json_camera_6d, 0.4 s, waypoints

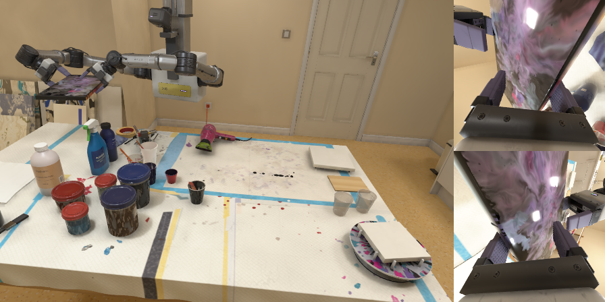R -798 -340 1342, 73 60 33, 68 -68 -28, 79. L -652 -323 1328, -78 61 13, 60 67 44, 79. Base. Camera 725, 5 -88 -48
{"right": {"position": [-0.798, -0.340, 1.342], "rotation": [-0.060, -0.430, 0.901, 0.681, -0.678, -0.278], "gripper": 0.079}, "left": {"position": [-0.652, -0.323, 1.328], "rotation": [-0.180, -0.422, 0.889, 0.597, 0.672, 0.439], "gripper": 0.079}, "base": [0.000, 0.000, 0.000]}

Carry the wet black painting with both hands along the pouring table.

{"right": {"position": [-0.798, -0.340, 1.344], "rotation": [-0.061, -0.431, 0.900, 0.679, -0.679, -0.279], "gripper": 0.079}, "left": {"position": [-0.653, -0.323, 1.329], "rotation": [-0.180, -0.423, 0.888, 0.595, 0.672, 0.441], "gripper": 0.079}, "base": [0.001, -0.009, -0.030]}
